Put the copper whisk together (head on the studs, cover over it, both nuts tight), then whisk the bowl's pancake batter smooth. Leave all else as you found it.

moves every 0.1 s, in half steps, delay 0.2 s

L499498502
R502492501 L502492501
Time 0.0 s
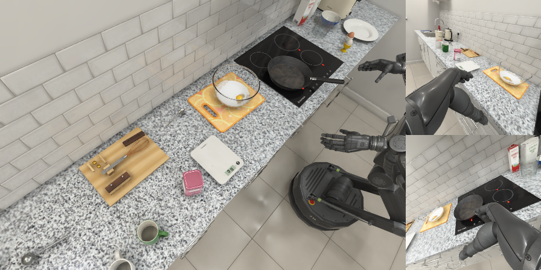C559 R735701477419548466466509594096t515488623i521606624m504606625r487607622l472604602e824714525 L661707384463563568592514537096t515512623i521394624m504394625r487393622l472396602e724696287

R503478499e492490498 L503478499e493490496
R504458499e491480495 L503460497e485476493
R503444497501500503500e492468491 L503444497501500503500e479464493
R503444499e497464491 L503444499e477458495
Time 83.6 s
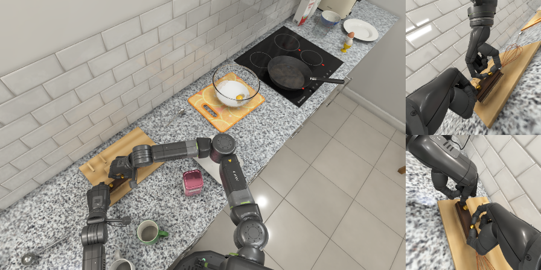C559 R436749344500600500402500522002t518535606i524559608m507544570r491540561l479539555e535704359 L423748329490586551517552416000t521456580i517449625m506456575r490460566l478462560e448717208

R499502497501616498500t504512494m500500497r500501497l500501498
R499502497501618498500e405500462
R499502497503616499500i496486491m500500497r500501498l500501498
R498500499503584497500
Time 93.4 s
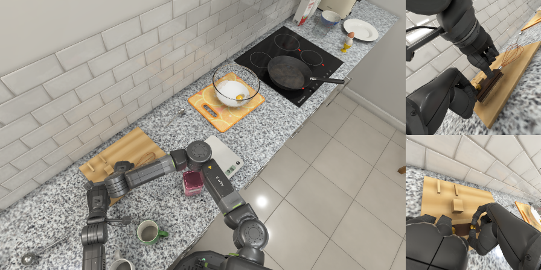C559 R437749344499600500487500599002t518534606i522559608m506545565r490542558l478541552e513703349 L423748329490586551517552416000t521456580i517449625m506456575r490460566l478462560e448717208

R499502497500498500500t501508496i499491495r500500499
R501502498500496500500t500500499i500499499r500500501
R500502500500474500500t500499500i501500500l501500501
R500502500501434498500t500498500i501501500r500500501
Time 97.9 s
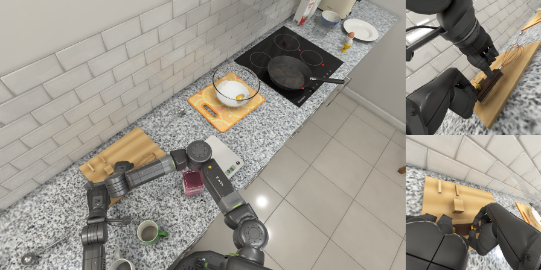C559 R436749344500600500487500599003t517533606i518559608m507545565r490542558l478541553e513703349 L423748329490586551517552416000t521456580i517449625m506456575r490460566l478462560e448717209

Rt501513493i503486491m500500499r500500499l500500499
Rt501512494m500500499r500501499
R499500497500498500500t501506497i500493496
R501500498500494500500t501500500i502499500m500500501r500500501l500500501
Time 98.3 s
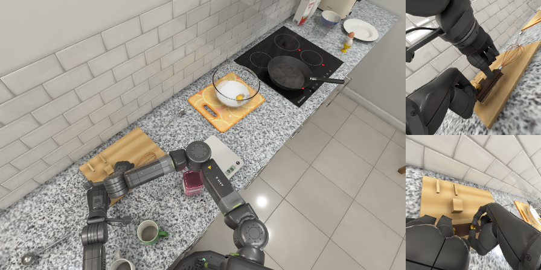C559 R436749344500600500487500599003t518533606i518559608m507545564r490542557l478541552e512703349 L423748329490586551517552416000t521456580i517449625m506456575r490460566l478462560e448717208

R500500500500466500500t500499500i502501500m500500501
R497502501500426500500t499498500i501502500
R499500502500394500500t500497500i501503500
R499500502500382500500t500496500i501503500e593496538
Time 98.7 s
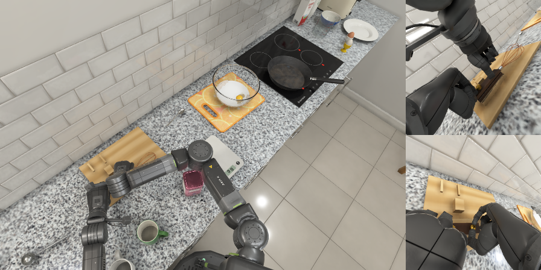C559 R436750344500600500466500594005t518532606i520561608m507545565r490542558l478541553e518704352 L423748329490586551517552416000t521456580i517449625m506456575r490460566l478462560e448717208

R499498502500382500500i499504500m500499503r500500502l501499502 Li500500499
R497498501500386500500i498503499m500499505l501498503
R496500501499394502500m500500506r500497504l500499502e552496514
R493498502499402502500i498500499m500500506r500498504l500500502 L499530497
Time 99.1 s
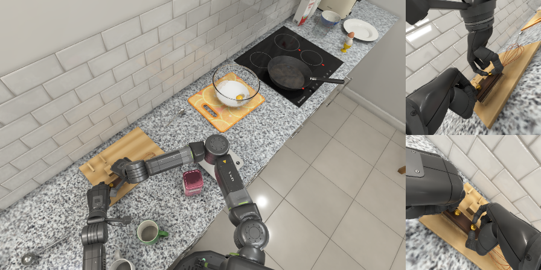C559 R437750344501600501410501544010t518529606i520565608m507544568r490542560l478540554e533703358 L423748329490586551517552416000t521456580i517449625m506456575r490460566l478462560e449716209

R493498502499404502500i499500500r500499505l500500502
R495498503497406501500
R496500501497406501500m500500501l500500502
R496498501500406500500r500500501
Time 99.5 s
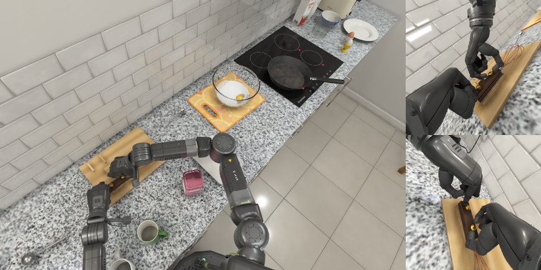C559 R436750344501600500402501481011t518529606i518565608m507544573r490540565l478540557e536704359 L423748329490586551517552416000t521456580i517449625m506456575r490460566l478462560e449717209

R495500496500398500500
R495500496500398500500l501500501
R495500496499426502500
R496498499499464502500
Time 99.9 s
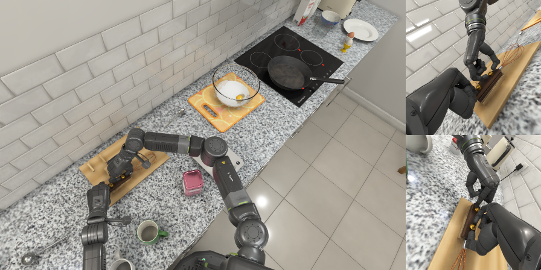C559 R436750344500600500434500425011t518529606i518565608m507544574r490540566l478540558e524707355 L423748329490586551517552416000t521456580i517449625m506456575r490460566l478462560e449717209

Rl500499501
R500500500
R500500500
hold
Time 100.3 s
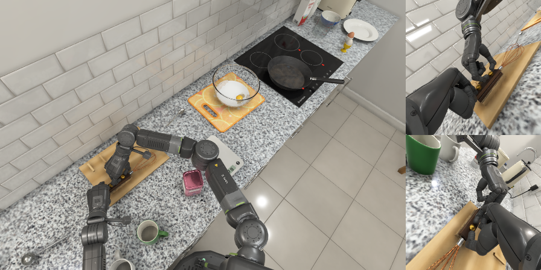C559 R435749344499600500446499416011t518529606i518565608m507544574r490540566l479539560e520707353 L423748329490586551517552416000t521456580i517449625m506456575r490460566l478462560e449717209

hold
R500500500501506498500t499505500i500495500
R503500499501510498500
R503500499500512500500t500504500i500495500
R501500498500518500500i500495500
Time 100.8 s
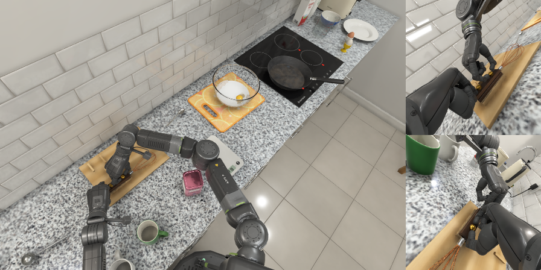C559 R436749344500600500443500418005t517532606i518562608m507544574r490540566l478539560e521707353 L423748329490586551517552416000t521456580i517449625m506456575r490460566l478462560e449717209

R500500500500550500500t500501500i500499500
R499502502500584500500t500499500
R501502503500600500500t501502498i501495497m500500499r500500499l501500499e574482525
R502500501500600500500t501507496i502490495m500500497r500500497l501500497
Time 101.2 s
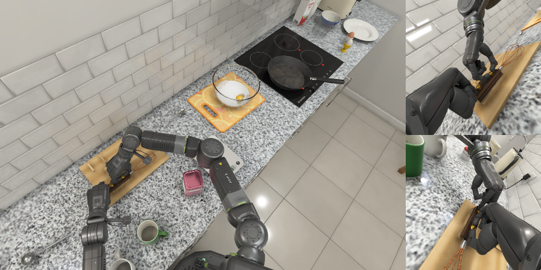C559 R436750344500600500421500438003t517533606i518560608m507544574r490540566l478539560e529707356 L423748329490586551517552416000t521456580i517449625m506456575r490460566l478462560e449717209

R500500500500596500500t501512494i503486493
R500500500500594500500m500500497r500500497l501500497
R502500501500596500500t501512494i501485492m500500497r500500497l501500497
R501500498502600501500m500500497r500500497
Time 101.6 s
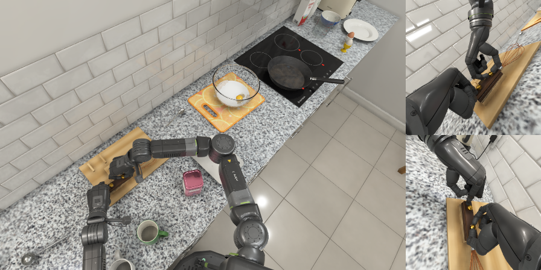C559 R436750344500600500400500498002t517534606i523559608m507544571r490540563l479539557e537704359 L423748329490586551517552416000t521456580i517449625m506456575r490460566l478462560e448717209

R501500498502608501500t502512493m500500497r500500497l500500498
R501502498502614501500t503513493m500500497r500500497l500500498
R501502498500618500500
R499500497501620498500m500500497r500501498l500501498
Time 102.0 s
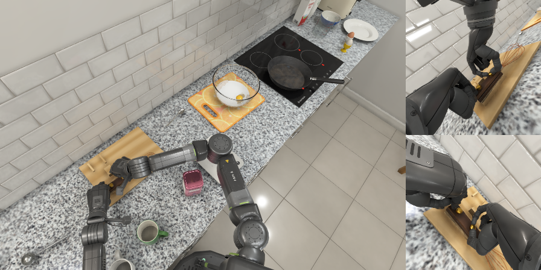C559 R437749344500600500422500562002t518534606i522559608m507544567r490540559l479539553e530703357 L423748329490586551517552416000t521456580i517449625m506456575r490460566l478462560e448717209

R499500497501618498500e401500454
R499500497501584498500
R499500497503542499500m500501499r499501499l500501499
hold
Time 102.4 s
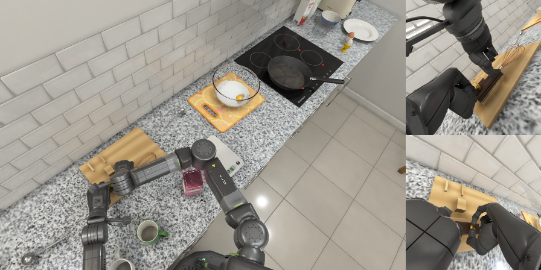C559 R437749344499600500482500598002t518534606i522559609m507544564r491541557l479540552e514704350 L423748329490586551517552416000t521456580i517449625m506456575r490460566l478462560e448717209

R498500499501502498500
Rr500502499l500501500
Rt501508496i498491495r500501500
R500500500500496500500t500501499i499498499r500499500l500499500
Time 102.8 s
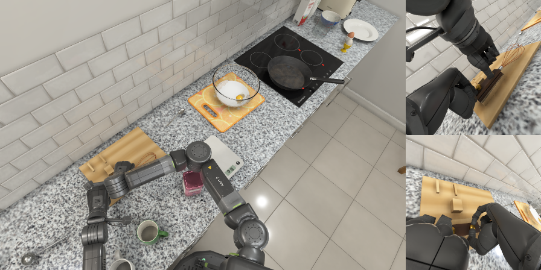C559 R437749344500600500488500599002t518534606i522559609m507545563r490542556l478541551e513704349 L423748329490586551517552416000t521456580i517449625m506456575r490460566l478462560e448717209

R500500500500478500500t500499500i501501500l500499500
R502500501499438497500t500498500
R499502502499402497500t500497500i501502500
R499500504500382500500t500497500i501503500e592496540
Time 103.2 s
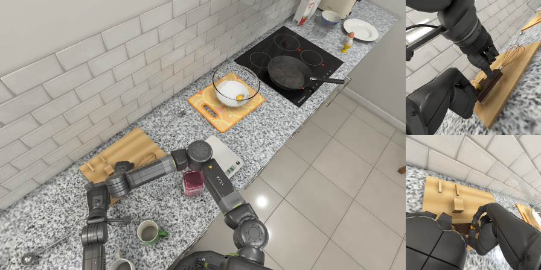C559 R437749344500600500471500596004t519533606i522560609m507545563r490541556l478541551e517704351 L423748329490586551517552416000t521456580i517449625m506456575r490460566l478462560e448717209

R497500501499380502500t500497500i500506499m500499503r500500502l501500501
R497498501499386502500t499498500i497505499m500499507r500501505l501499503
R496500501499392502500i497502499m500498507r500499505l501499506e558496516
R495498503499400502500i497500500m500500506r500500503
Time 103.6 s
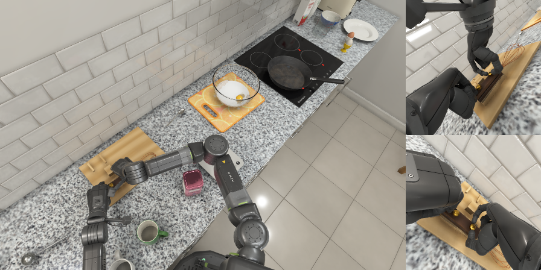C559 R437750344501600500412501548010t518529606i521565608m507544567r490541559l478540552e533704358 L423748329490586551517552416000t521456580i517449625m506456575r490460566l478462560e449717209

R493498502499404502500m500500504r500500502l500500503
R494498500499406502500m500501503r500500502l500500502
R496500501500406500500r500500502
R496498501500406500500i499500500r500500502l500500502
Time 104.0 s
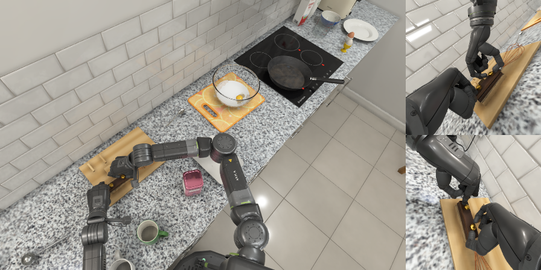C559 R436750344500600500401500486010t518529606i518565608m507543573r490541563l478540557e536704359 L423748329490586551517552416000t521456580i517449625m506456575r490460566l478462560e449717209

R494500498500400500500r500500502
R495500496500392500500r500500502
R495500494499416502500
R497500497499454502500
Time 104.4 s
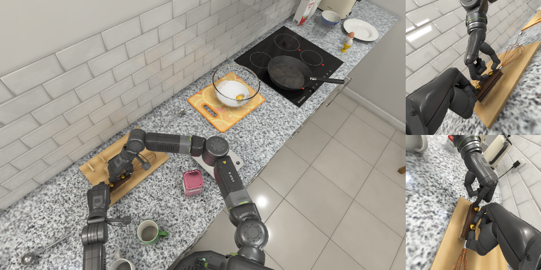C559 R436749344500600501430501428010t518529606i517565608m507544574r490540565l478539559e526707355 L423748329490586551517552416000t521456580i517449625m506456575r490460566l478462560e449717209

hold
R501500503501498498500 Li500501499
hold
R498500499
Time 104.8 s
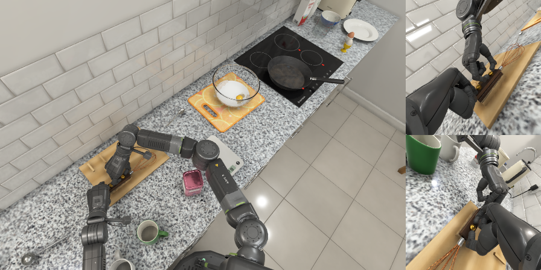C559 R436749344499600500446500416010t518529606i517565608m507544574r490540566l478540559e521708353 L423748329490586551517552416000t521456580i517449625m506456575r490460566l478462560e449717209

hold
hold
R499500497500506500500t500501500i500499500
R499500497500510500500t500505500i501495500
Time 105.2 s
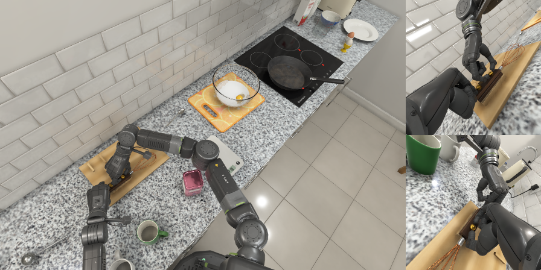C559 R436750344500600500446500416010t518529606i517565608m507544574r490540566l478540559e520708353 L423748329490586551517552416000t521456580i517449625m506456575r490460566l478462560e449717209

R499500497500512500500 Li500500499
R498500499500518500500i501495500
R500500500500550500500i500495500
R500500500500584500500t500496500i500495500e567486527
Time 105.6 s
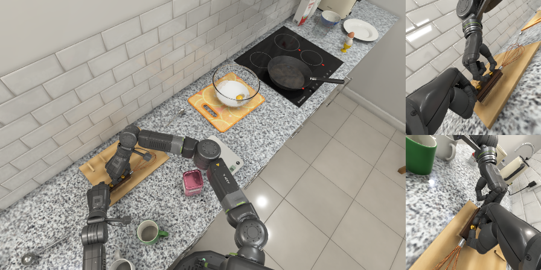C559 R436750344500600500439500420004t518533606i518560608m507544574r490540566l478540559e523708354 L423748329490586551517552416000t521456580i517449625m506456575r490460566l478462560e449717209

R502500501500600500500t500501499i500496498r500500499
R502500501500600500500t501507496i502492495m500500497r500500497l501500498
R501500503500596500500t502513494i503488492 Li500501499
R499500502500594500500m500500497r500500497l501500497 Li500501499
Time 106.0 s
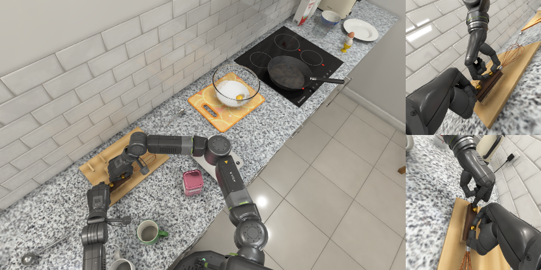C559 R436750344501600500405501468004t517533606i518559608m507544573r490541565l478539559e534705358 L423748329490586551517552416000t521456580i517449625m506456575r490460566l478462560e448717209

R500500500500594500500t502514493i501485491m500500497r500500497 Li500501499
R501500498500602500500m500500497r500500497l501500498
R501500498502608501500m500500497r500500497l500500498
R500500500502614501500t504513493m500500497l500500498
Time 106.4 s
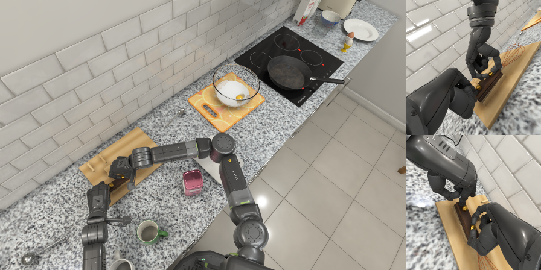C559 R436750344500600499404501530002t516534606i521559609m507544569r490540561l479540556e535703358 L423748329490586551517552416000t521456580i517449625m506456575r490460566l478462560e448717208

R500500500500618500500m500500497r500501497l500500498
R501500498501620498500
R501500498501616498500m500500497l500501498e405498455
R501500498503584499500
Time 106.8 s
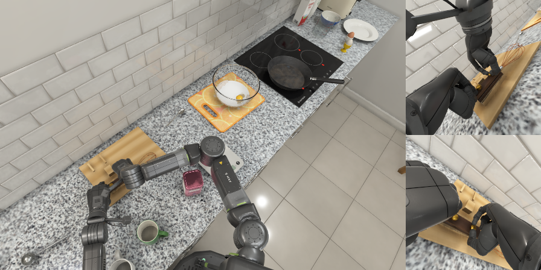C559 R436750344500600499452500588003t517534606i520559609m507544565r490541558l479540553e521704354 L423748329490586551517552416000t521456580i517449625m506456575r490460566l478462560e448717209

Rm500501498r499501499
R501500498500510500500
Rt503513493r500501499l500501499
hold
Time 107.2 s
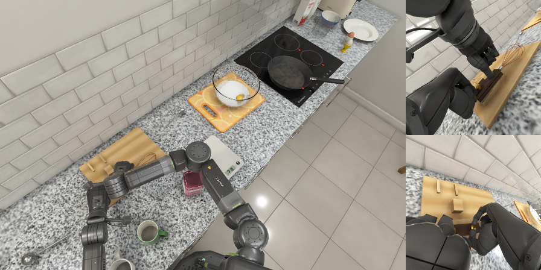C559 R437750344500600501487499599003t517534606i520559609m507545563r490542557l478541552e513704349 L423748329490586551517552416000t521456580i517449625m506456575r490460566l478462560e448717209

Rt502508496i501490495
R501500498500496500500t500501499i500498499l500499501
R500500500500478500500t500499500i500501500r499500501
R498500499500438500500t499498500i499502500
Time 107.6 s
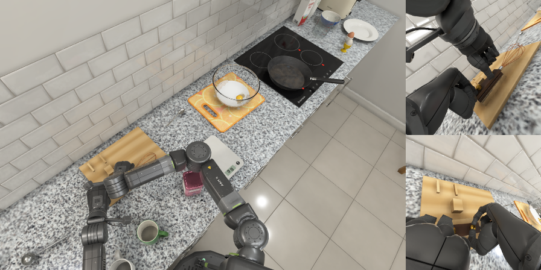C559 R437750344500600500487500599003t518533606i520559609m507545562r490542556l478541551e513704349 L423748329490586551517552416000t521456580i517449625m506456575r490460566l478462560e448717209

R497500501498402499500t499497501i500503500
R499500504500382500500t500497500i500503500
R499498504500380500500t500497500i499505500m500499503r500500502l501500502e590496535
R497498501500384500500i498503499m500498507l501498503
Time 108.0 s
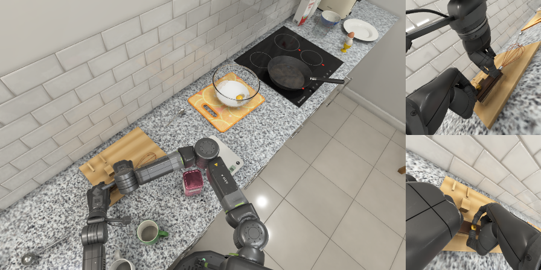C559 R437750344501600500438501578008t517531607i520562609m507545562r489542557l478541552e525704355 L423748329490586551517552416000t521456580i517449625m506456575r490460566l478462560e448717209

R496496501499388502500m500499508r501497504l501498503
R494498500499396502500m500500506r501497504l501498503
R495498503499402502500m500500505r500498504l501500502
R494498500499406502500r500500502l501500502
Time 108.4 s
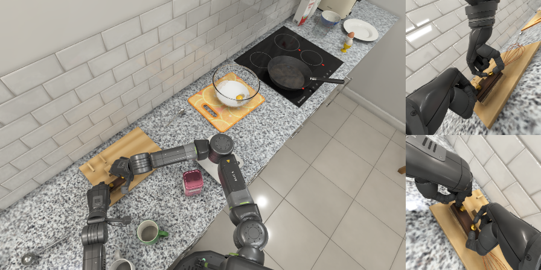C559 R437750344501600501401501515010t517529606i518565608m507543571r490539562l479538556e536704359 L423748329490586551517552416000t521456580i517449625m506456575r490460566l478462560e448717208

R496498501497404501500r500500502
R494500498499402502500l500500502e458512487
R494498498500396500500r500501502
R495498496500394500500
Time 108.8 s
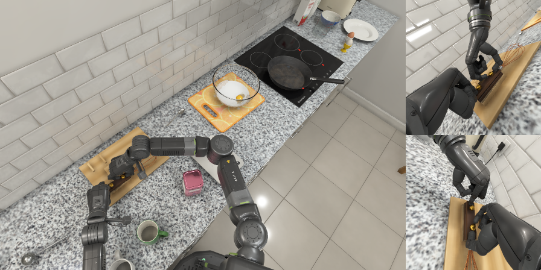C559 R436750344500600500411500454010t517529606i518565608m507543574r490539564l479538558e532707358 L423748329490586551517552416000t521456580i517449625m506456575r490460566l478462560e448717208

R497500497500422500500l500501501
R497500497499462502500
hold
hold
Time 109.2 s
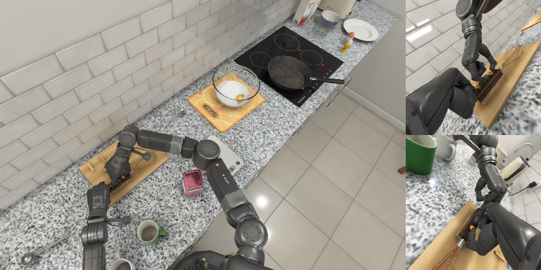C559 R435749344500600500446500416010t517529606i518565608m507543574r490540566l479539560e520708353 L423748329490585551517552416000t521456580i517449625m506456575r490460566l478462560e448717209

hold
hold
R500500500501504498500t500505500i500495500
R502500501500510500500
R502500501500512500500i500495500
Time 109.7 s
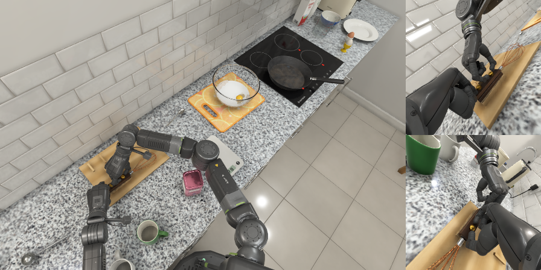C559 R435749344499600500446500416010t517529606i518565608m507543574r490540566l479539560e520708353 L423748329490586551517552416000t521456580i517449625m506456575r490460566l478462560e448717209

R500500500500520500500t500502500i500495500
R500500500501550498500i500499500e546490519
R501502503501584498500t500498499i500498499
R502502501500600500500t501501498i501496497m500500499r500500499l500500499
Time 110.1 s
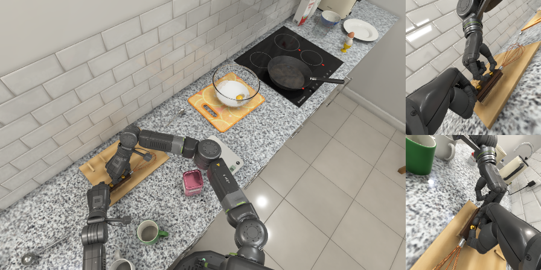C559 R436749344500600500437500423003t517533607i518560609m507543574r490540566l479539560e525708355 L423748329490586551517552416000t521456580i517449625m506456575r490460566l478462560e448717209

R502500501499600502500t501502499i501495498m500500498r500500498l500500498 Li500501499
R501500503499596502500t500503499i501494498m500500497r500500497l500500497
R502500501500596500500t500503499
R500500500500596500500t500503498i501493496m500500497r500501498l501501498
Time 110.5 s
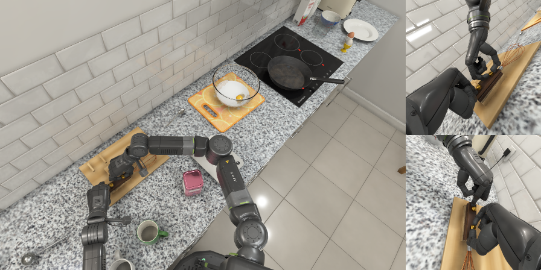C559 R436750344500600500403500475002t518534606i518560608m507543572r490540564l478539558e536705359 L423748329490586551517552416000t521456580i517449625m506456575r490460566l478462560e448717209

R500500500502600501500t500504498i501492496r500501498
R500500500502608501500t501505498m500501498l500501498
R500500500502614501500i502491496m500501498r499501498
R500500500500618500500t501506497i502491495
